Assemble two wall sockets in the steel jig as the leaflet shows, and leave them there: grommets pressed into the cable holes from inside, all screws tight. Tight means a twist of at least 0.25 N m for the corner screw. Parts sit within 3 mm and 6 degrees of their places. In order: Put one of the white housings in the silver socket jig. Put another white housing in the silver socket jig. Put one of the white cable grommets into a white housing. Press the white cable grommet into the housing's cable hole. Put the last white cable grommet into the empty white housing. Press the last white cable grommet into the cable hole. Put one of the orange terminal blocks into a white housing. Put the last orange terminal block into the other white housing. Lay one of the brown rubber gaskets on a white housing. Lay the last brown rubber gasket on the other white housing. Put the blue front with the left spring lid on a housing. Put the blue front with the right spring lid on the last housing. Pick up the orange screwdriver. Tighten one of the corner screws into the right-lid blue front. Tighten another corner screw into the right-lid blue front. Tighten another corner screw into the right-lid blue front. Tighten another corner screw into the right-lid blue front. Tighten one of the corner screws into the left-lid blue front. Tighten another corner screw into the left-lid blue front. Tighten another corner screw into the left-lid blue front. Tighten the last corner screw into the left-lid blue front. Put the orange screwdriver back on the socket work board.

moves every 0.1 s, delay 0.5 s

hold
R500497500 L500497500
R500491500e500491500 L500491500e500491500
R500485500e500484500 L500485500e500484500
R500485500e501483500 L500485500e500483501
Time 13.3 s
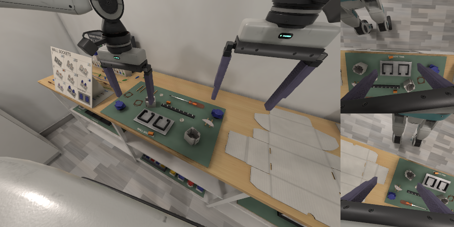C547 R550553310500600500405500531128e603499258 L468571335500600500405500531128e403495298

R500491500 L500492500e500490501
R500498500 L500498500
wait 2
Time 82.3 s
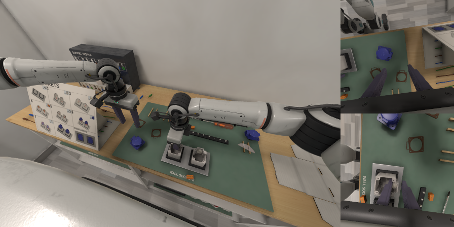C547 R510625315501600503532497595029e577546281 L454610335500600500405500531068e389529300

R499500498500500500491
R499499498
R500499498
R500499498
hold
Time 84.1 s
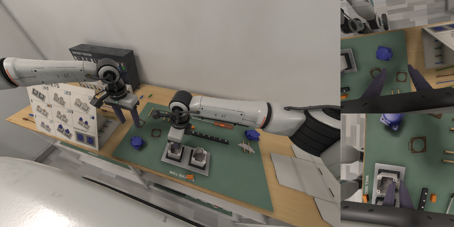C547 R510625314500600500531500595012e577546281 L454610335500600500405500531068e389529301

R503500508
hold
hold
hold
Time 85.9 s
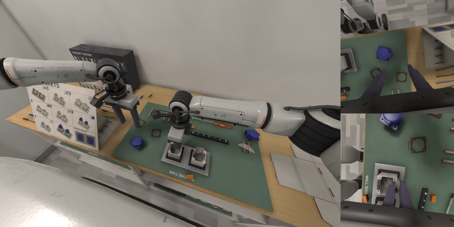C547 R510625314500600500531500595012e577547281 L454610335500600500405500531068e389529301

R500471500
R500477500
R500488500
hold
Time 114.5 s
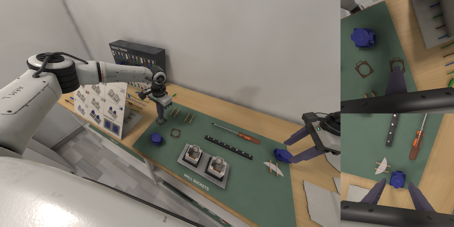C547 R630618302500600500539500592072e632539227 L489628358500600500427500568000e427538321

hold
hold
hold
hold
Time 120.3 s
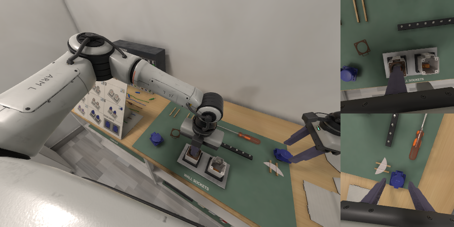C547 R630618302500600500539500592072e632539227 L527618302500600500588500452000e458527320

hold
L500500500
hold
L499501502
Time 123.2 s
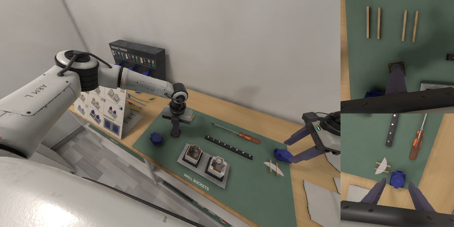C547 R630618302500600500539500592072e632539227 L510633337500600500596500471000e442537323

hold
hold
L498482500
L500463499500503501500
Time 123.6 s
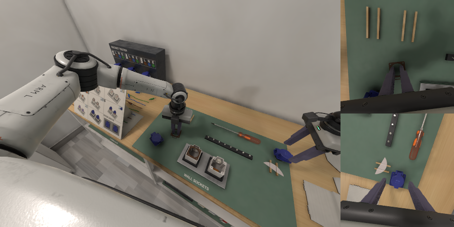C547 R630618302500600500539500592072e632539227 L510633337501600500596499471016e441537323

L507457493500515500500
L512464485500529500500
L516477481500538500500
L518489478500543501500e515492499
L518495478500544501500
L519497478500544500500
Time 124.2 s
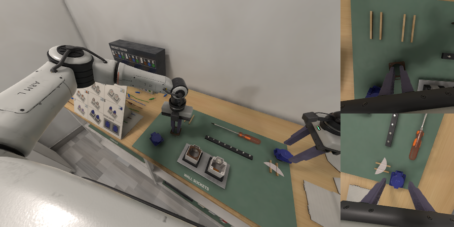C547 R630618302500600500539500592072e632539227 L510625336500600500595500469016e440533322

L519497478499545500500
L518497478499545500500
L518497479500545500500
L518498478500545500500
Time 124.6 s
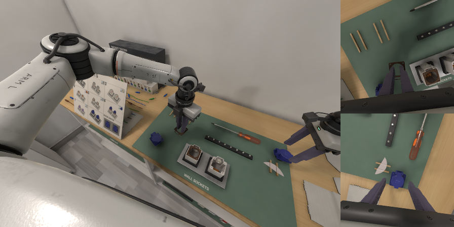C547 R630618302500600500539500592072e632539227 L516614328500600500566500425016e444527322

L519497478499545500500
L519497478499544500500e521499496
L518497478500544500500
L518497478500545499500
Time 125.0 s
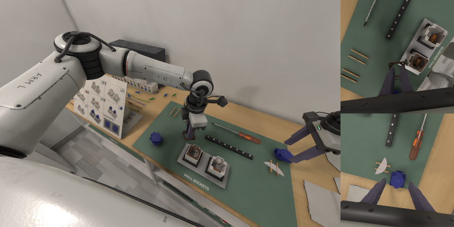C547 R630617302500600500539500592072e632539227 L524613319500600500504500400016e451527322

L518497478500545500500
L518497479500545500500
L519497478499545500500
L519497478500544500500
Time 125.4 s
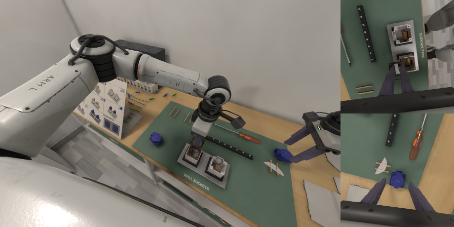C547 R630618302500600500539500592072e632539227 L532612309499600500440499420016e460528320

L518498478500544500500
L517500480500541500500
L511508487500528500500
L505515495500513500500
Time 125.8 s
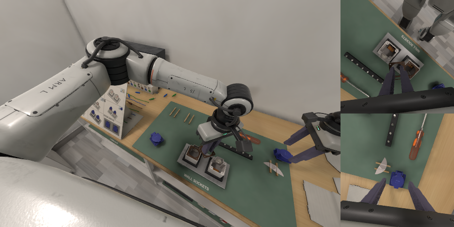C547 R630618302500600500539500592072e632539227 L540611299500600500403500476016e469529318

L501512499
L500504499500501499500
hold
hold
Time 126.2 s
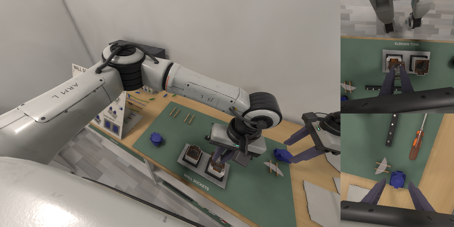C547 R630618302500600500539500592072e632539227 L548610290500600500408499540016e478531314

hold
hold
L500505500500498500500
L501510500499496500500
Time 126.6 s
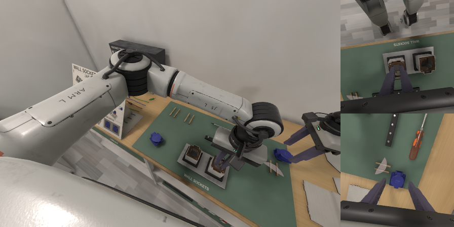C547 R630618302500600500539500592072e632539227 L549614288500600500414500551016e480533313

L501510500
L500508500500499500500
L500506500
L499506499
L499506500
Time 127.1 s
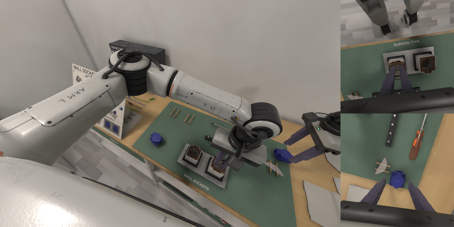C547 R630618302500600500539500592072e632539227 L549615288500600501413500550016e480533313

hold
hold
L500503500
L500501500500500501492
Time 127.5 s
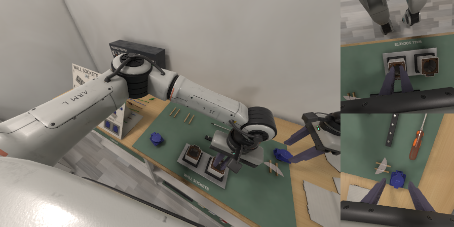C547 R630618302500600500539500592072e632539227 L550618288500600500412500548016e480535313

L500501500500500501492
L500501500500500500492
hold
hold
L500500499500500500494
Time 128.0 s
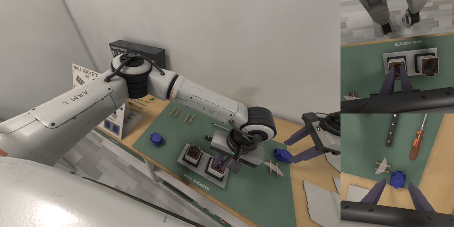C547 R630618302500600500539500592072e632539227 L550618288500600500412500548016e480535313

hold
L500499500
hold
hold
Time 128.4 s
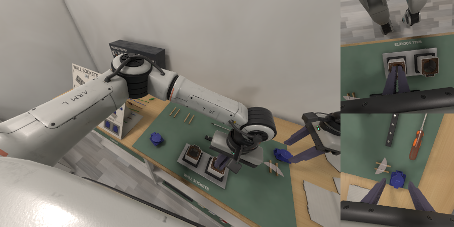C547 R630618302500600500539500592072e632539227 L550618288500600500412500547006e480535313

L500499500
L500490500
L500481500
L500478500
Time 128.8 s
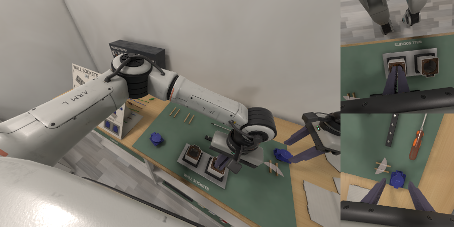C547 R630618302500600500539500592072e632539227 L550618288500600500412500548000e480535313

L500479500
L500487500
hold
hold
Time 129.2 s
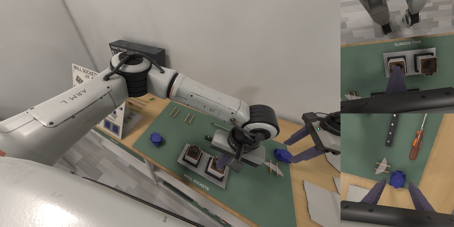C547 R630618302500600500539500592072e632539227 L550615288501600500412500547000e480534313

hold
R501510501500504500500
R501520501500508500500
R501524500
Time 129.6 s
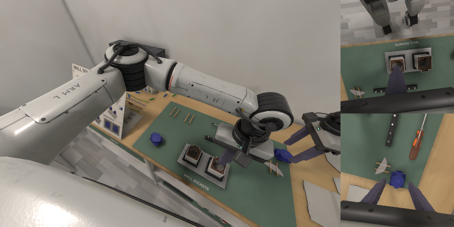C547 R630618302500600500539500592072e632539227 L550608288500600500412500548000e479530313

R500520500
R500512500
hold
hold
R500499500500500500460
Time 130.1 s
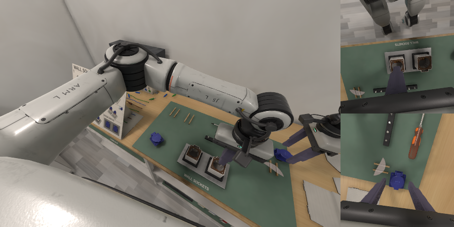C547 R630622302500600500545500590072e632540228 L550608288500600500412500547000e479530313

R500500500500501500460
R500500500500501500460
hold
R500500500500499500460
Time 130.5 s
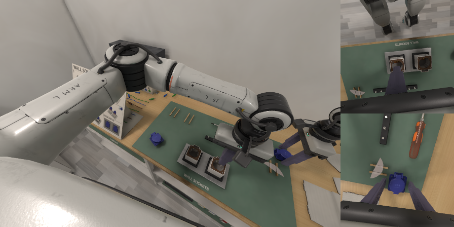C547 R630628302500600500545500589072e631542229 L550608288500600500412500547000e479530313

R500500500500499500460
R500500500500500500490
R500500500500500500490
R500500500500500500490
hold
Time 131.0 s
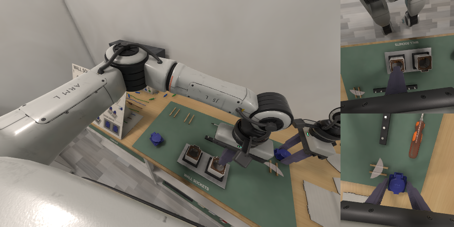C547 R630628302500600500546500589055e631542229 L550608288500600500412500548000e479530313

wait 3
R490486498501506500500 L482503510500491500540
R478474496501512501500 L463506520500481500540
R461474494502521501500 L452507526500476500540e452497518
R448482491503530501500 L448508527499474501540e448496515
R442487489503534501500 L447508528499473501540
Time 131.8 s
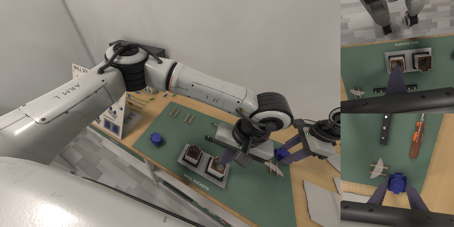C547 R630628302500600500546500589054e631542229 L550608288500600500412500547000e479530313

R441487489503534502500e499493505 L446508528500472501500
R441487490503534502500e497493511 L446508529500472500500
R441487490503535502500 L447509529500473500500
R441487490503535502500 L447509528500473501500
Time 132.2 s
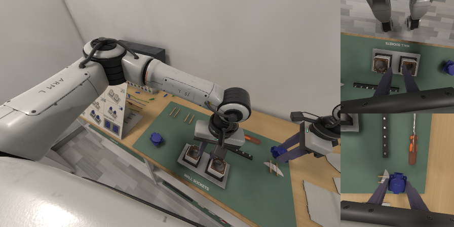C547 R618619300500600503566498575054e632540225 L534611297501600500402501521042e466529319

R441487489503534502500 L448508528500473501500
R442487489503534502500 L453507525500476501500
R443487489503534502500 L461506521500481501500
R447489490503532502500 L478504512500489501500
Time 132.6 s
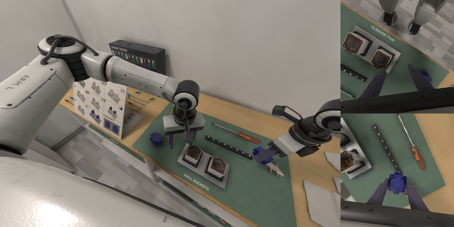C547 R592613295502600508594495533054e632537227 L510614310501600500402501479071e441529322

R454492491503528501500e471494542
R471504494502519501500 L500500500
R487514497500509501500
R497512500
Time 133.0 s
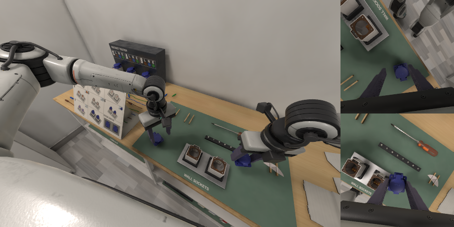C547 R566607291505599512598497482054e627537240 L489617321501600500417500444071e418531318

hold
R500500500
hold
R500501500
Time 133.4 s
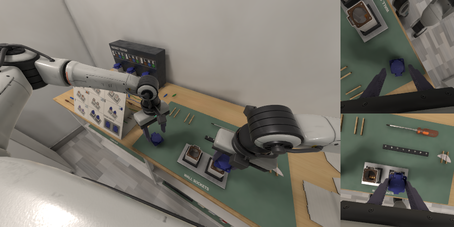C547 R550607288509599514587499450054e616536257 L485618323500600500421500439071e413532316

R500505501
R500509501500499501500
R500510501498499502500
R501509501495500503500
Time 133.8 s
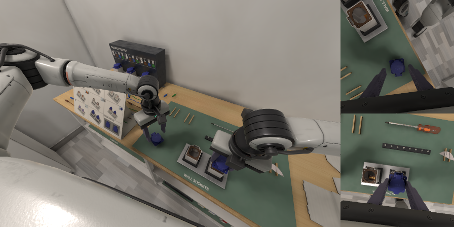C547 R549609288508599513586500449054e616538258 L485618323500600500421500439071e413532317

R501509501493500504500
R501509501492500505500
R501509501494500504500
R500508501497500502500
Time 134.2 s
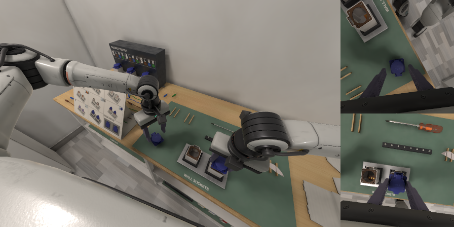C547 R549612288507599512587500450054e616539257 L485618323500600500421500439071e413532316

R500505500
hold
R500501500
hold
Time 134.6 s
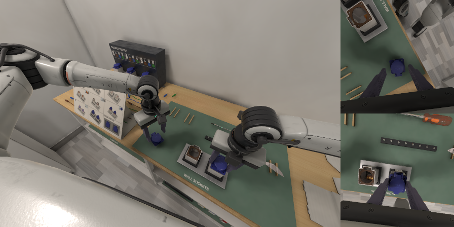C547 R549616288501600502586500450054e617542256 L485618323500600500421500439071e413532316

hold
R499503500
R500506500
R500508500
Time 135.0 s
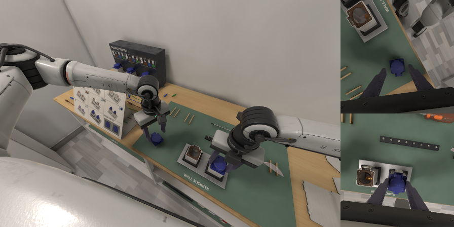C547 R550617289500600501586500450054e617543256 L485618323500600500421500439071e413532317

R500510500
R500511500
R500509500
R500504500
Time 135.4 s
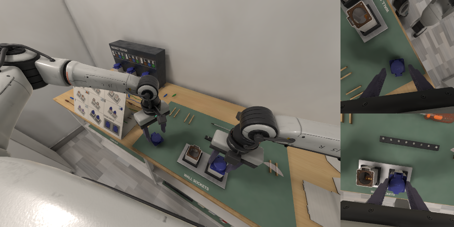C547 R550618289500600500586500450054e617543256 L485618323500600500421500439071e413532317

R500499500
R500493500
R499488500
R499491499
hold
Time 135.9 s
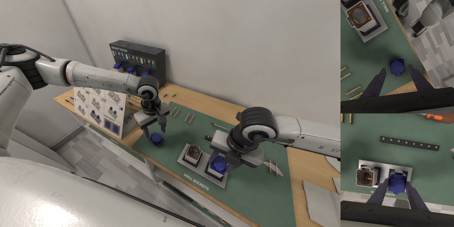C547 R550618289500600501587500450054e617544256 L485618324500600500421500439071e413532317

R500499500
hold
R500500500
R500503500
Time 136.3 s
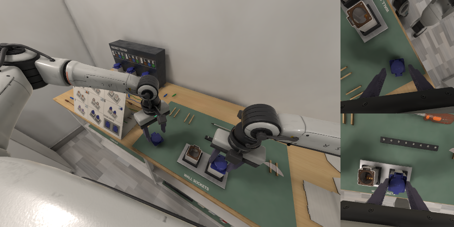C547 R549615289500600501586500450054e617542256 L485618323500600500421500439071e413532316

R500506500499500500500
R500508500
R500508499
hold
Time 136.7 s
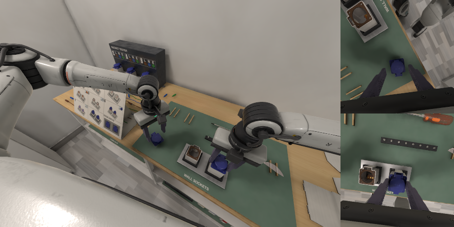C547 R549614289500600500586500450054e617542256 L485618323500600500421500439071e413532316

R499501499500500500512
hold
hold
R500500500
